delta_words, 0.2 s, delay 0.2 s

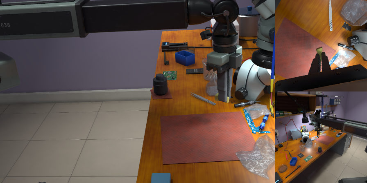R 214 491 989, 0 100 0, 71 0 71, 7. Camera 1327, -4 42 91, 100 9 0

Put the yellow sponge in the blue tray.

R left 39 away 72 cw 2 open 1
